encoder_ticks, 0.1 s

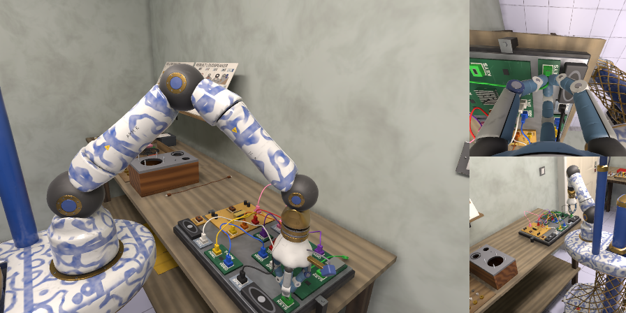R joints 24 40 -25 98 23 48 147, 422 -325 93, 1 1 -100, -89 45 0, 0, tips 0 -8 147, 8 5 147, -6 4 145. Torso joints 564. Base. Camera 17 -637 588, 57 75 -33, 80 -60 2
2320,2507,1761,3158,2310,2590,3722,0,0,-8,147,8,5,147,-6,4,145,564,0,0,2048

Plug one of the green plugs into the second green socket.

2325,2522,1767,3156,2317,2580,3718,0,0,-7,146,4,2,145,-4,1,145,563,0,0,2048
